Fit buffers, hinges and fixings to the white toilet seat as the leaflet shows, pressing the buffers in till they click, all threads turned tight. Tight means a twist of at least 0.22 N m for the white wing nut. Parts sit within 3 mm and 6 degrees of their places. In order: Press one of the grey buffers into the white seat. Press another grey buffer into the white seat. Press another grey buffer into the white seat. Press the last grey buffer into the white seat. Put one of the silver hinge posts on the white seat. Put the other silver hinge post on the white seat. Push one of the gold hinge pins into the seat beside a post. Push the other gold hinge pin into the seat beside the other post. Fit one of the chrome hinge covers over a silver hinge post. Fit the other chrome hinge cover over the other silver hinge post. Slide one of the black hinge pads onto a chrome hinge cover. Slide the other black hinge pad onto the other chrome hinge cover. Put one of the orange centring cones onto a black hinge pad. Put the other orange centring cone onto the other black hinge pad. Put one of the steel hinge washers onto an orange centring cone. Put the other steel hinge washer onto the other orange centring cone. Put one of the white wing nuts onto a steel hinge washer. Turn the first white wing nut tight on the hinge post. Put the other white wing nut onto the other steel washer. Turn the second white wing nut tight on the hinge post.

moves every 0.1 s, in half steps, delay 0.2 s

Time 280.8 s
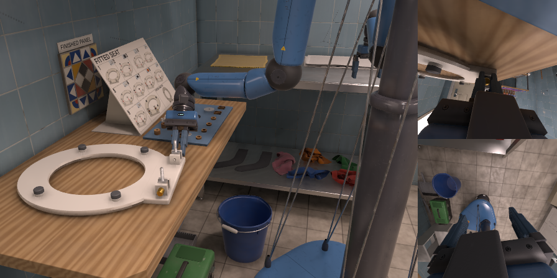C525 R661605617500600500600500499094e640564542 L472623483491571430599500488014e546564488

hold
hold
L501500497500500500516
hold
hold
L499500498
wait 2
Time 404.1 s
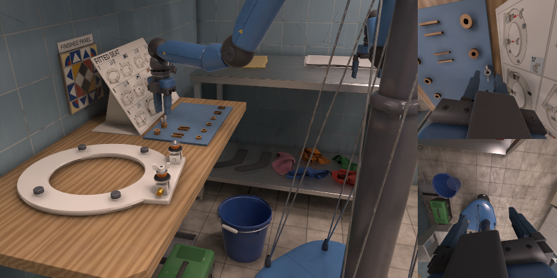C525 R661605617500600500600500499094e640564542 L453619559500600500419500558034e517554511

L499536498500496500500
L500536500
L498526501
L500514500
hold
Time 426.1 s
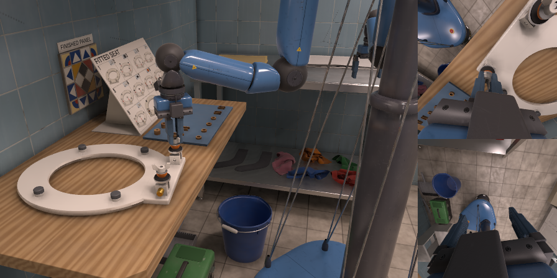C525 R661605616500600500600500499094e640564542 L471609475500600500401500487016e549564485

L501500502500608500500
L501500502500608500500
L501500502502608499500
L501500502502608499500
L501500502500608500500
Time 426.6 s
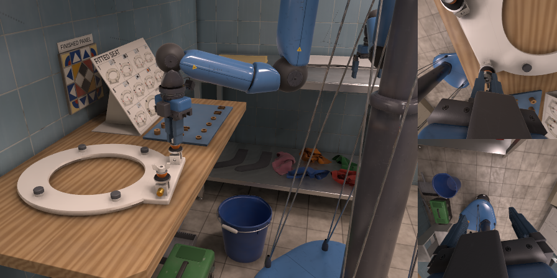C525 R661605616500600500600500499094e640564542 L471609475500600500447500585016e549564485

L501500502500608500500
L503500501500608500500
L503498501499608498500
L501498502499610498500
L500500500501608497500
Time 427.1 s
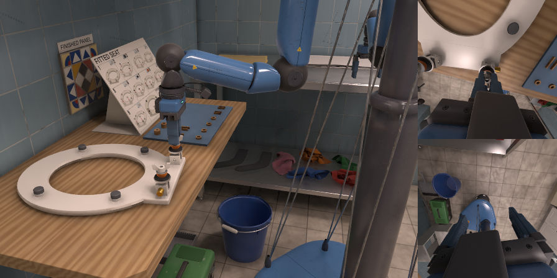C525 R661605616500600500600500499094e640564542 L471609475499600500537501593016e550564485

L502498499502608499500
L502498499500608500500
L502498499500608500500
L500498500500608500500
L500498500500608500500
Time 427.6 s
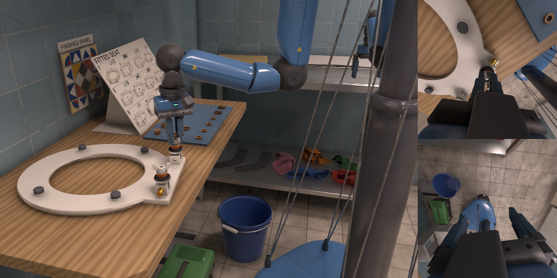C525 R661605617500600500600500499094e640564542 L471609475499600500599501515016e550564485

L500498500500608500500
L500498500500608500500
L500498500498608501500
L500498500498602501536
L500498500500562500500
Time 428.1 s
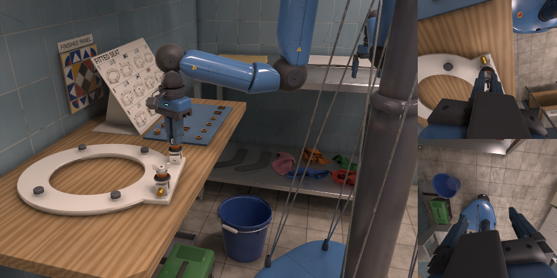C525 R661605616500600500600500499094e640564542 L471609475500600500563500422016e549564485

L500498500500520500500
hold
hold
hold
hold
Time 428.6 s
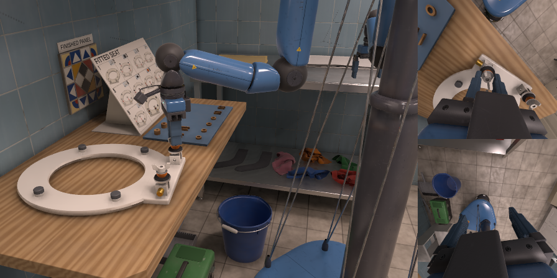C525 R661605616500600500600500499094e640564542 L471609475500600500529500404043e549564485

hold
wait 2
L502500499500454500500
L502500499500408500500
L500500500500394500500
L500500500500392500500
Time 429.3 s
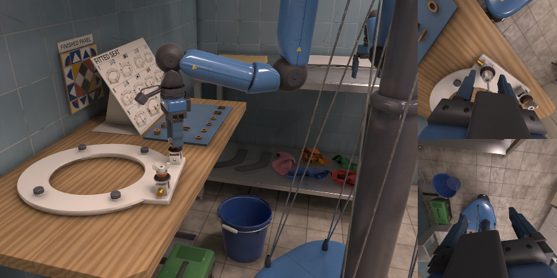C525 R661605616500600500600500499094e640564542 L471609475500600500552500414052e550564485

L500500500500392500500
L500498500500392500500
L500498500500392500500
L500500500500392500500
L500500500500392500500
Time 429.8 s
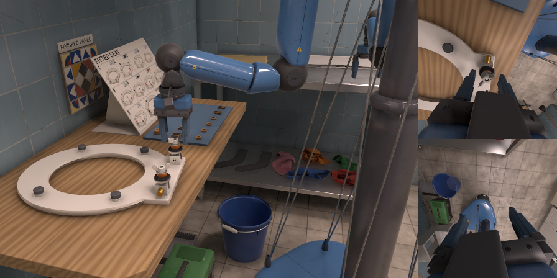C525 R661605617500600500600500499094e640564542 L471609475500600500600500501052e549564485

L500500500501392502500
L500500500501392502500
L500500500502392499500
L500498500502392499500
L500498500500392500500
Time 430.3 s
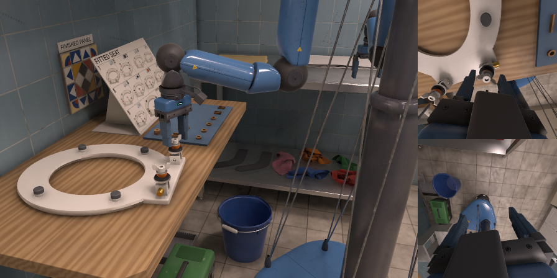C525 R661605617500600500600500499094e640564542 L471609475499600500549500587052e550564485

L500500500500392500500
L500500500500392500500
L500500500500392500500
L500500500500390500500
L500500500502392499500
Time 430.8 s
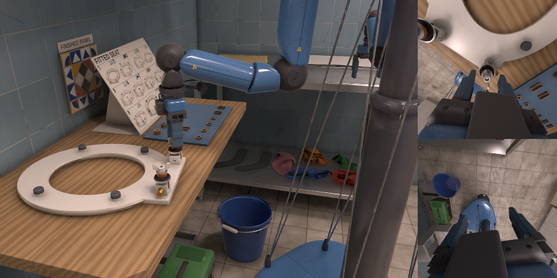C525 R661605617500600500600500499094e640564542 L471609475500600500450500586052e549564485

L500500500502392499500
L499500498500392500500
L500498500500392500500
L500498500500392500500
L500500500500392500500
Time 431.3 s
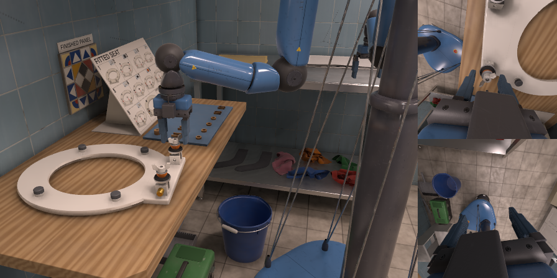C525 R661605616500600500600500499094e640564542 L471609475500600500400500500052e549564485

L500500500500392500500
L500500500500392500500
L500500500500392500500
L500500500500400500500
L502500499500438500500
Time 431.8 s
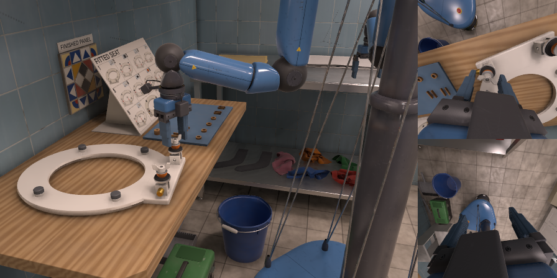C525 R661605617500600500600500499094e640564542 L471609475500600500450500413052e549564485

L502498499500478500500
L500498500
L500500500500502500460
L500500500500502500460
L500500500500500500460
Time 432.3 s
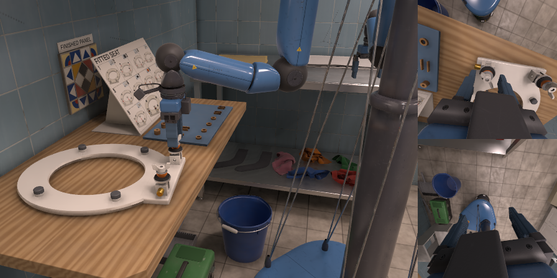C525 R661605617500600500600500499094e640564542 L471609475500600500486500401052e549564485

hold
L500500500500500500462
hold
hold
hold
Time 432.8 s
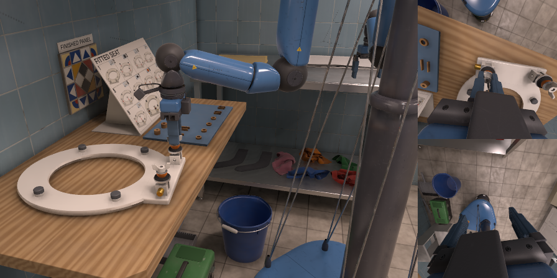C525 R661605617500600500600500499094e640564542 L471609475500600500486500401016e549564485

hold
hold
L500500500500508500500
L500500500500546500500
L500500500500588500500
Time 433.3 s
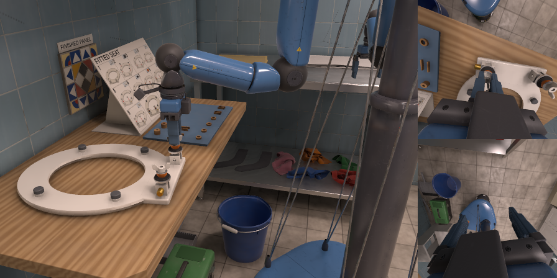C525 R661605617500600500600500499094e640564542 L471609475500600500484500401016e549564485

L500500500500606500500
L500500500500608500500
L501500502500608500500
L501500502500608500500
L501500502500608500500
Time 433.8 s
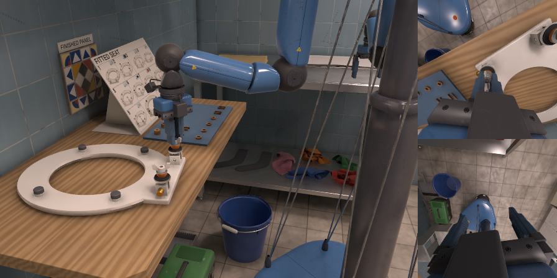C525 R661605616500600500600500499094e640564542 L471609475500600500410500456016e549564485

L501500502500608500500
L501500502502608499500
L501500502502608499500
L501500502502608499500
L503500501500608500500
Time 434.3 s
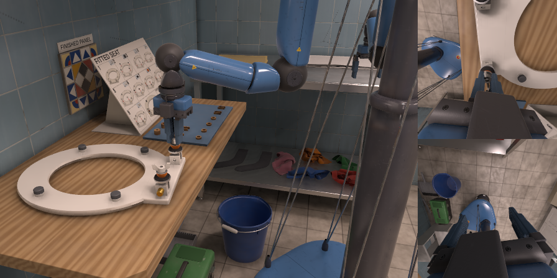C525 R661605616500600500600500499094e640564542 L471609475500600500423500564016e549564485

L503498501500608500500
L503498501500608500500
L501500502501610497500
L503498501501610497500
L503498501500608500500
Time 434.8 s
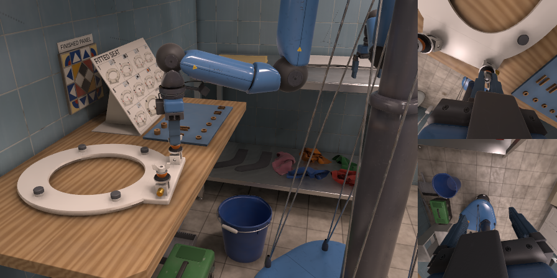C525 R661605616500600500600500499094e640564542 L471609475499600500506500600016e549564485

L503498501500608500500
L503498501499608498500
L502498499499608498500
L502498499499608498500
L502498499500608500500
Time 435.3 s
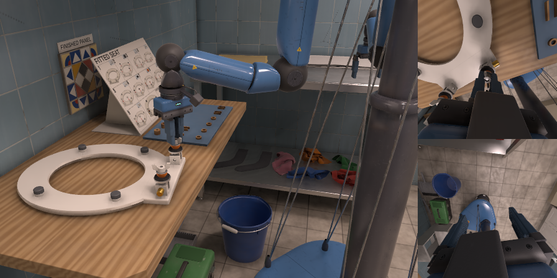C525 R661605617500600500600500499094e640564542 L471609475499600500589501545016e550564485

L502498499500608500500
L502498499500608500500
L500498500500608500500
L500498500498608501500
L500498500498610501500
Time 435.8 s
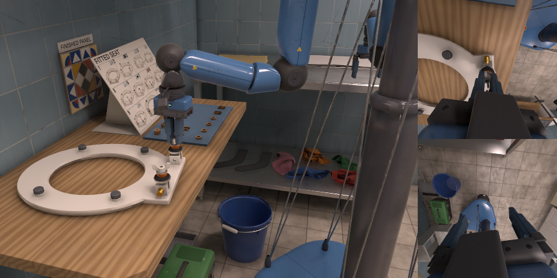C525 R661605617500600500600500499094e640564542 L471609475500600501584501446016e550564485

L500498500500602500536
L499498498500562500500
L500498500500520500500
hold
L500498500500500500500
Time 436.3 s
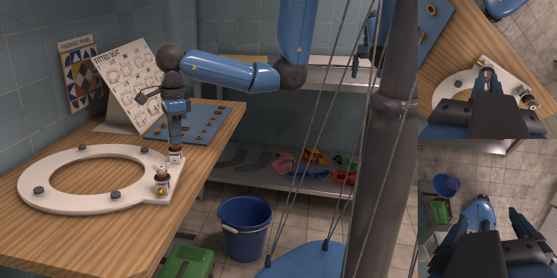C525 R661605617500600500600500499094e640564542 L471609475500600500529500404024e549564485

hold
hold
hold
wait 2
L500500500500458500500
L500500500500414500500
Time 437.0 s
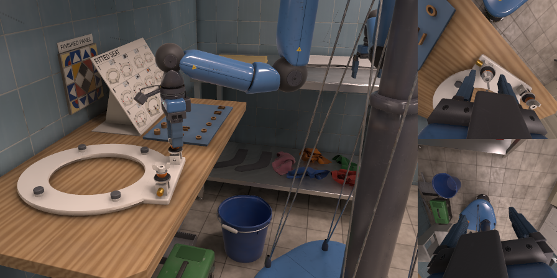C525 R661605617500600500600500499094e640564542 L471609475500600500529500404052e549564485

L500500500500400500500
L500500500500400500500
L500500500500400500500
L500498500500400500500
L500498500500400500500
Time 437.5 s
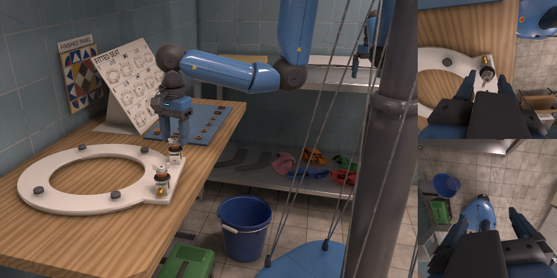C525 R661605617500600500600500499094e640564542 L471609475500600500596500473052e549564485

L500500500500400500500
L500500500500400500500
L500500500500400500500
L500500500500400500500
L500500500500400500500
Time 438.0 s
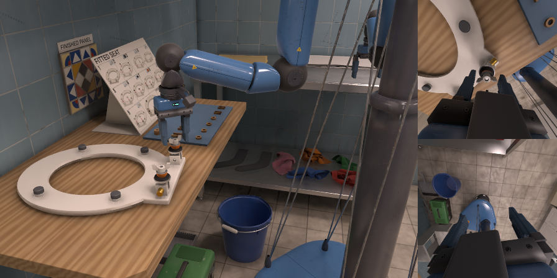C525 R661605617500600500600500499094e640564542 L471609475500600500583500556052e549564485

L499498498502400499500
L501498497502408499500
L502500499500444500500
L501500502500482500500
hold
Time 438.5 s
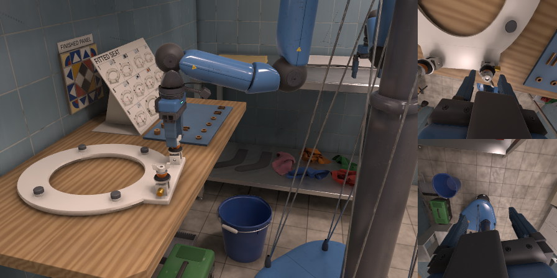C525 R661605616500600500600500499094e640564542 L471609475500600500515500599052e549564485

L500500500500500500460
L500500500500500500460
L500500500500500500460
hold
L500500500500500500460
L500500500500500500468
hold
